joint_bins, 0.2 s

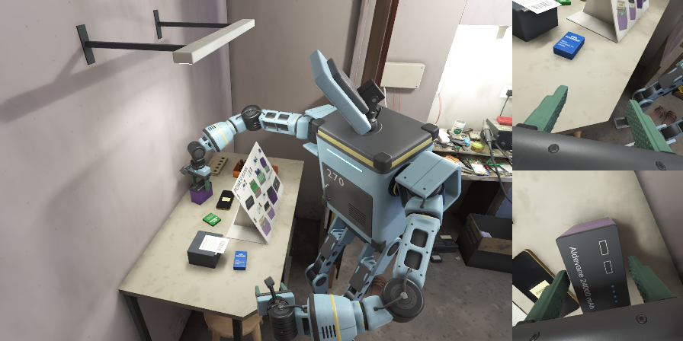R joints 103 65 -113 67 100 -68 -29, 482 -570 73, 0 1 -100, 49 -87 -1, 74. L joints 74 34 -75 67 -50 74 -96, 490 108 83, -30 -81 -50, -94 35 -1, 74. Torso joints 487. Base. Camera 833 641 973, -40 -73 -55, -87 49 -1

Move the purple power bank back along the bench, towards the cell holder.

137 133 132 134 124 116 131 172 128 128 128 128 128 128 128 172 128 128 128 128
